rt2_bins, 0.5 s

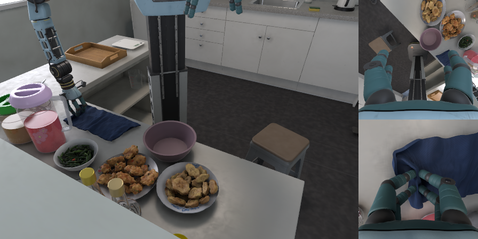R 75 -487 18, 10 10 -99, 70 70 14, 2, tips 18 -10 130, 19 8 130, -19 7 130, -19 -11 129. L 495 -5 535, 0 0 -100, 0 -100 0, 112, tips 19 66 131, 19 -66 131, -19 -66 131, -19 66 131. Camera 1120 -270 678, -77 21 -60, 27 96 -1

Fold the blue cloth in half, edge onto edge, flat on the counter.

0 117 118 128 133 125 128 189 128 125 128 128 129 128 128 129 128 128 126 129 128 128 128 128 128 128 0 128 128 128 128 128 128 128 128 128 128 128 128
